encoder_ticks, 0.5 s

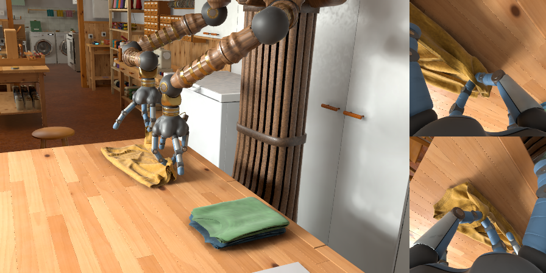R joints 41 64 -102 120 61 -93 -3, 519 -72 969, 1 0 -100, 10 99 0, 0, tips 0 1 171, 140 0 161, 0 20 177, -140 0 161. L joints 47 89 -124 113 74 -60 57, 568 229 916, 0 0 -100, -97 23 0, 1, tips 0 4 175, 140 0 160, 0 -17 175, -138 0 161. Torso joints 473. Base. Camera 1242 1494 1440, -52 -80 -28, -84 54 3
2516,2782,889,3412,2747,989,2008,0,0,1,171,140,0,161,0,20,177,-140,0,161,2587,3058,640,3335,2887,1368,2701,1,0,4,175,140,0,160,0,-17,175,-138,0,161,473,0,0,2048

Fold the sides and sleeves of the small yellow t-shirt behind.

2528,2764,860,3476,2725,967,2063,0,0,10,164,140,0,161,0,8,171,-140,0,161,2603,3055,633,3366,2868,1360,2757,0,0,-10,165,139,0,161,0,-5,169,-140,0,160,474,0,0,2048
